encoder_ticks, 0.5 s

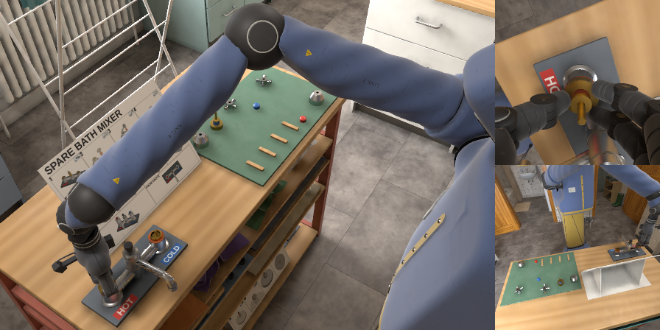R joints 117 -20 -132 73 -46 38 -143, 774 319 99, 0 0 -100, 88 -48 0, 20, tips 0 -19 177, 15 24 179, -15 24 179. Torso joints 688. Base. Camera 175 694 1192, 33 -58 -74, -88 -48 -1
3384,1826,548,2879,1527,2485,419,20,0,-19,177,15,24,179,-15,24,179,688,0,0,2048

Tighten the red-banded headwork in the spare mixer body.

3372,1832,567,2871,1497,2476,500,3,0,-6,172,15,13,175,-15,13,175,688,0,0,2048
